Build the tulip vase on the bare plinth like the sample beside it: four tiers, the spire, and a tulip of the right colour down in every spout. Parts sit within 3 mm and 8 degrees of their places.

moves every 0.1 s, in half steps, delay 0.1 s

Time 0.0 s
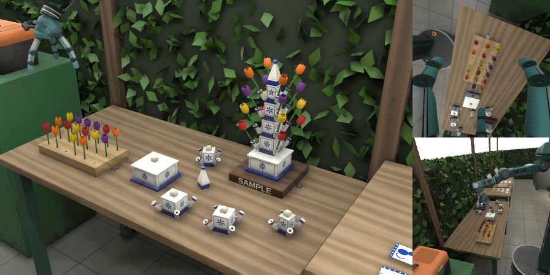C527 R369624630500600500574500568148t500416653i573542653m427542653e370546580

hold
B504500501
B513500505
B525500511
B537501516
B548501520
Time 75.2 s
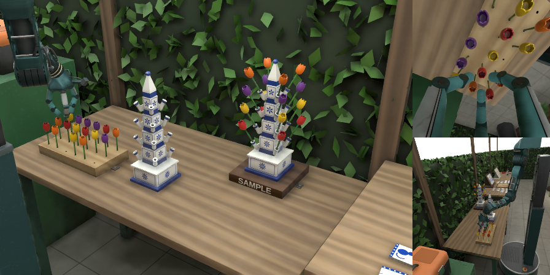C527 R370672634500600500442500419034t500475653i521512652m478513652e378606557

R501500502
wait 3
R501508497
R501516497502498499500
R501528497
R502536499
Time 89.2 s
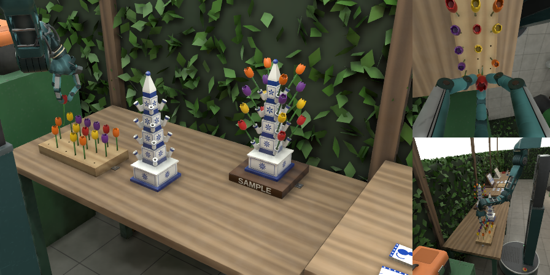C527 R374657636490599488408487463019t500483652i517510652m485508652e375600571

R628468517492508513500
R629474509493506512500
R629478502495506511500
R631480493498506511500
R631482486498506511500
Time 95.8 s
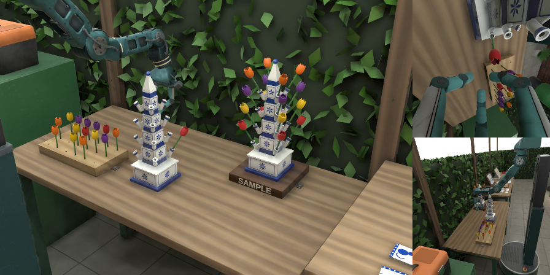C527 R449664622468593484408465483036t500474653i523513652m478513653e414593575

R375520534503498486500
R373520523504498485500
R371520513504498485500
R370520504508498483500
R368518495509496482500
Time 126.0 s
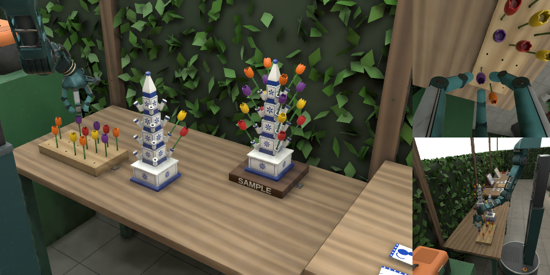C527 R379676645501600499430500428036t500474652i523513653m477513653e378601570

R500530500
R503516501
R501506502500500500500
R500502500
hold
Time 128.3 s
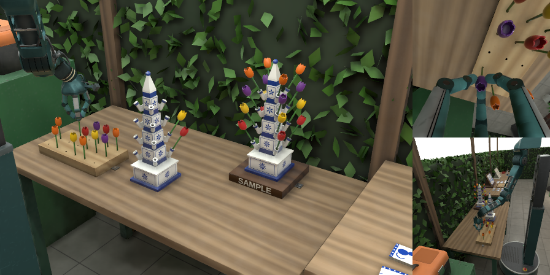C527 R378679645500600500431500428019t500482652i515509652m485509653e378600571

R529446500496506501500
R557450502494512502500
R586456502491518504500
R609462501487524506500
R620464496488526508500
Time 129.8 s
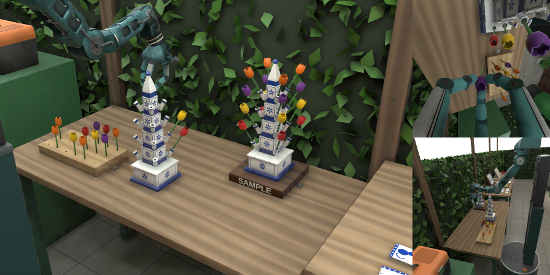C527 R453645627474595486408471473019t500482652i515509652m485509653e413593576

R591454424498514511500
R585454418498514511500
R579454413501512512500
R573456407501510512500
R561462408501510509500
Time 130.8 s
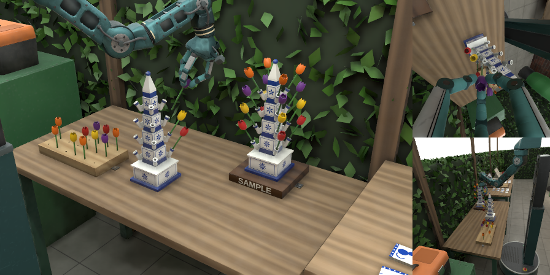C527 R485627587455589494411455489019t500482652i515509652m485509653e438586560

R496508498
R497504502500500500500
hold
R500500500
hold
hold
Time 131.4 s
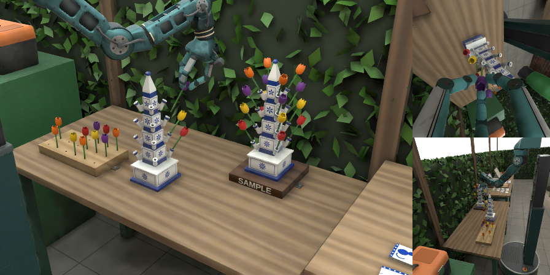C527 R484628586455589494411455489019t500482652i515509652m485509653e438587559

R493508497498500501500
R488518496
R483526497
R483528497
R481532496
R482530498
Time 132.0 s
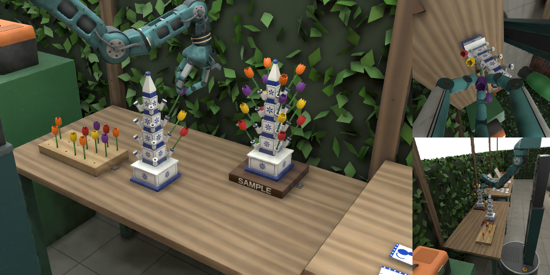C527 R481633585455589494412454489019t500482652i515509652m485509653e435590558

R486524497
R492514498
R496508501
hold
R500500500
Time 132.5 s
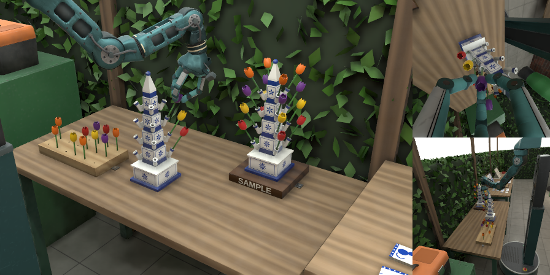C527 R478638585455589494412454489019t500482652i515509652m485509653e432593556

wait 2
Rt500504498i494497497m506496497
Rt500501500i499500500m501500500
Rt500499500i501500500m499500500
Rt500498500i501501500m499501500
Rt500498500i502501500m498501500
Rt500497500i502501500m498501500
Rt500495500i505503500m495503500
hold
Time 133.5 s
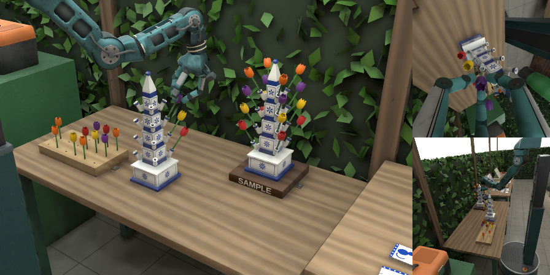C527 R478638585455589494412454489025t500479653i518510653m483510653e432593556

hold
hold
hold
hold
R503496501
R508488502
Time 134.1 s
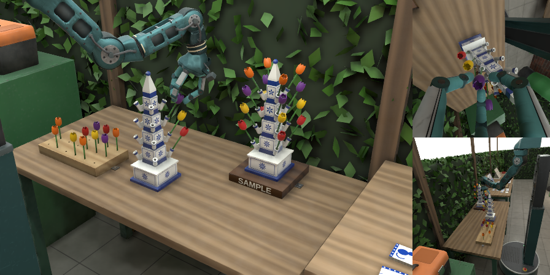C527 R478638584455589494412454489034t500475653i522513653m478513653e432593556

R518474502
R526460502498498501500
R513452505499494498500
R489456512499488496500
R459468528501484494500
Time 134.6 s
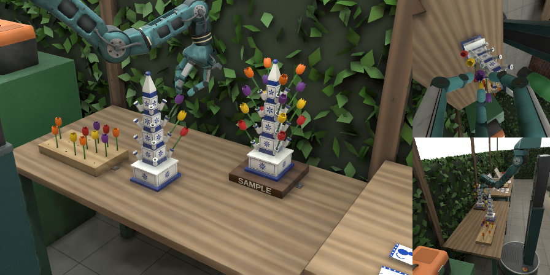C527 R482630585455589492412455488034t500475653i522513653m478513653e436589558

R434482549503482493500
R417496563504482492500
R407510570504486492500
R403520571507490493500
R402528566507494493500
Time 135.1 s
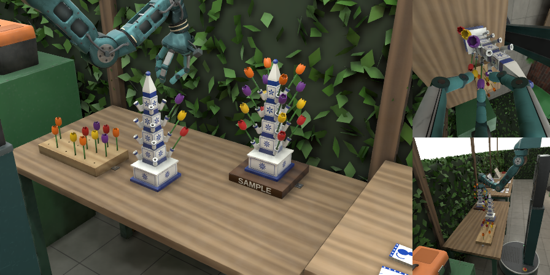C527 R465627598463592489412462473034t500475653i522513653m478513653e424595563

R400534563507498493500
R402540559509502492500
R404550555509506492500
R407564548504510492500
R411570533497512492500
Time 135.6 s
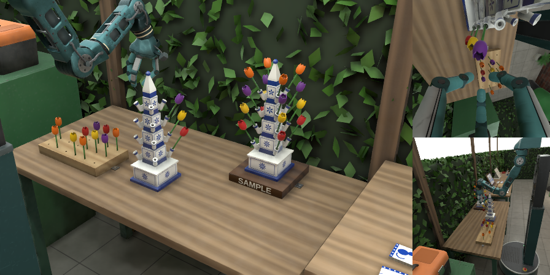C527 R439637615471596495409471470034t500475653i522513653m478513653e406602562

R415572514487510492500
R422562499483506492500
R431548491483504497500
R448530492489502498500
R467518494492502498500
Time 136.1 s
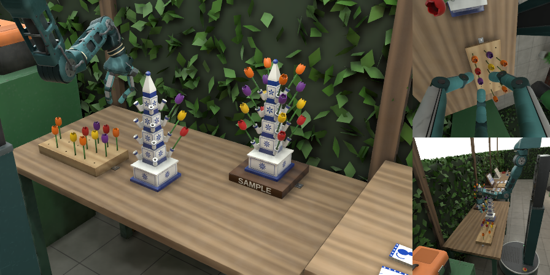C527 R418654618477596487405475480034t500475653i522513653m478513653e394605561

R483510497496502498500
R493504500
hold
hold
B499500500
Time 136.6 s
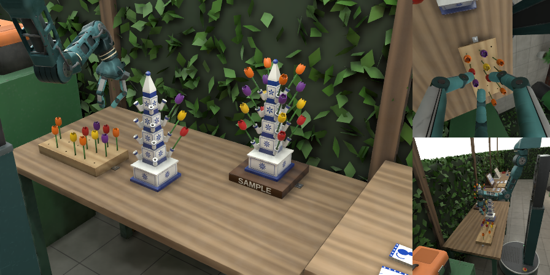C527 R413656617478596483405476482034t500475653i522513653m478513653e392605560

B490500500
B477500500
B466500500
B466500501
B477500501
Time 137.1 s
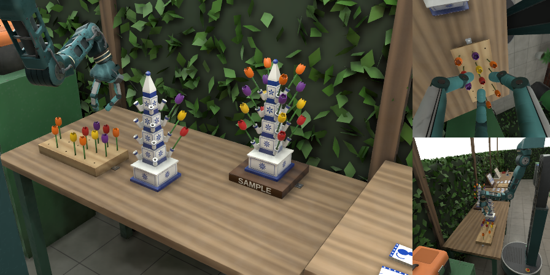C527 R407657610478596483405475482034t500475653i522513653m478513653e388605554

hold
hold
hold
R496508512500500500500t500499500i501500500m499501500 B499500500
R477508506502498496500
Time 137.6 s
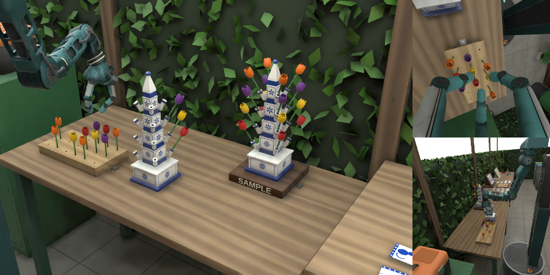C527 R405657608478596483405475482034t500475653i522513653m478513653e384605549

R455512511504496492500
R439522527506494491500
R424538544507492488500
R410546553508490487500
R399542547513486487500
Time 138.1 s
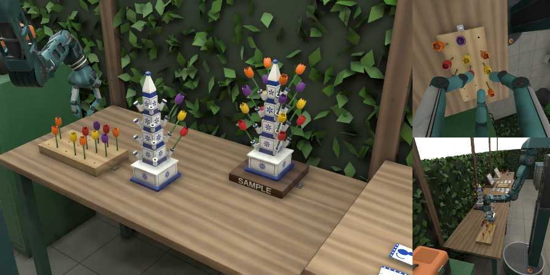C527 R389663614487598487404484476036t500474653i523513653m477513653e379605551

R390538533515486487500
R397534519515486487500
R412532513515488490500
R442540510511492495500
R471546507506496498500
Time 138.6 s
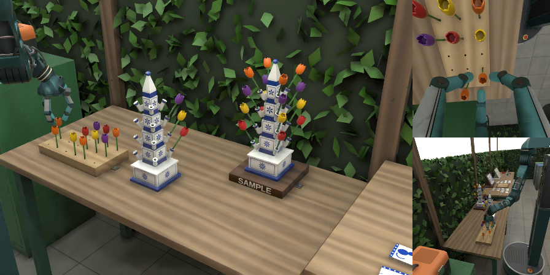C527 R364673621500600498407499463036t500474653i523513653m477513653e367603554

R489544505503498501500
R497534502
R502522499
R502510499
R500504500
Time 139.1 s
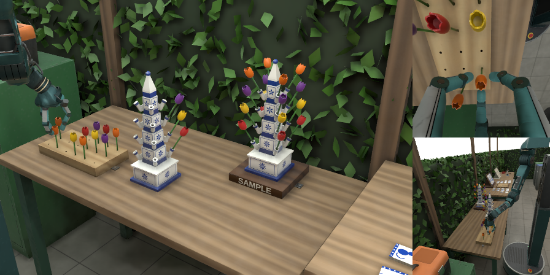C527 R362683622500600500408500462036t500474653i523513653m477513653e365601557

hold
hold
hold
hold
Rt500503500i497498500m504498500
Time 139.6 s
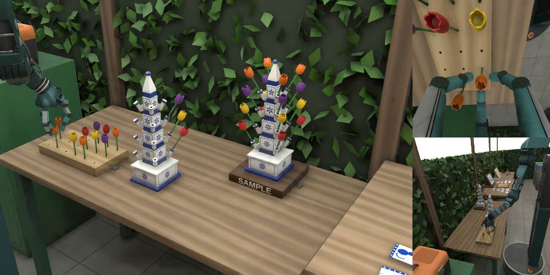C527 R362683623500600500408500462036t500474653i523513653m477513653e365601557

Rt500505500i495497500m506497500
Rt500505500
Rt500505500i495497499m506497499
Rt500505500i495497499m506497499
Rt500505500i495497500m506497500
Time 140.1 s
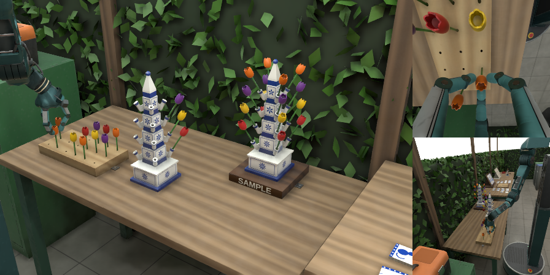C527 R362683622500600500408500462023t500480653i517510653m483510653e365601557

Rt500502499i498499499m503498499
Rt500505497i494496496m507496496
Rt500508495i489494493m511494493
Rt500509496i489493494m511494493
hold
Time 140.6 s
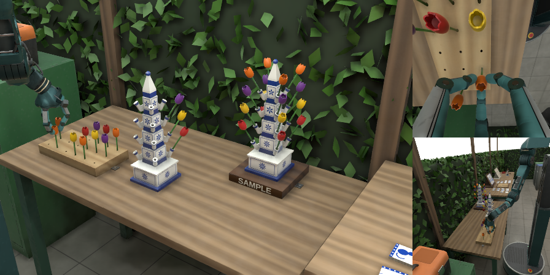C527 R362683622500600500408500462019t500482652i516509652m485508652e365601557

R500492500
R500480500m510494495
R500460500
R504442502
R522434507499502496500
